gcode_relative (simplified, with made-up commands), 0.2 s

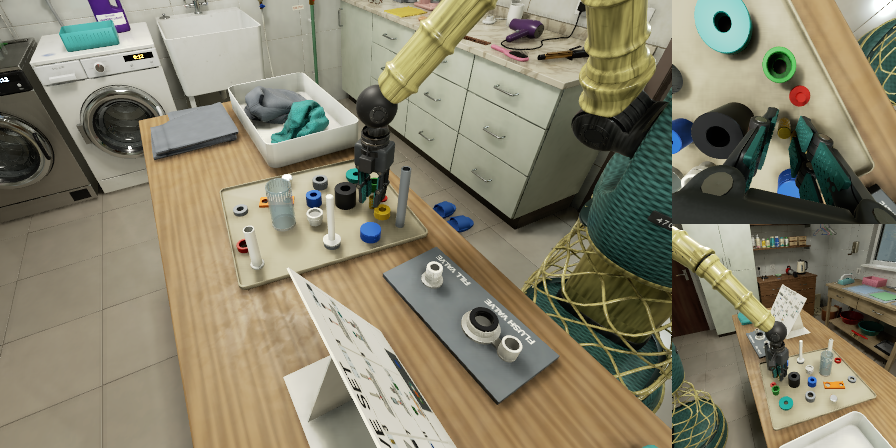R 599 -494 48, 1 0 -100, -38 92 0, 26. Camera 1102 39 612, -43 -60 -67, -79 61 -3

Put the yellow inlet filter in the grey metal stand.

G91 G1 X-0.2 Y0.2 Z-0.3 A-0.4 B-0.2 C0.0 S0.3
